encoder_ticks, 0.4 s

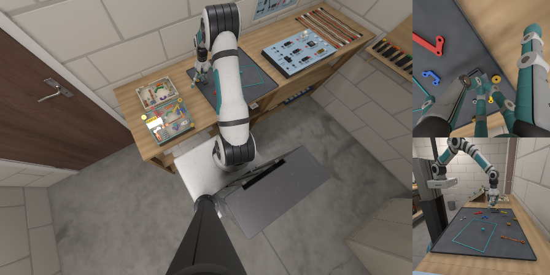R joints 19 49 84 0 47 -21, 640 -203 73, 0 0 -100, 100 3 0, 0, tips 0 -6 145, 105 -34 136, 6 7 147, -6 7 148, -105 -34 136. Torso joints 765. Base. Camera -9 156 825, 31 -18 -93, -51 -86 0
2267,2606,3005,2046,2581,1813,0,0,-6,145,105,-34,136,6,7,147,-6,7,148,-105,-34,136,765,0,0,2048

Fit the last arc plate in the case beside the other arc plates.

2136,2599,3005,2005,2624,1976,5,0,10,135,96,-31,142,-6,-8,135,6,-9,135,-97,-32,141,765,0,0,2048
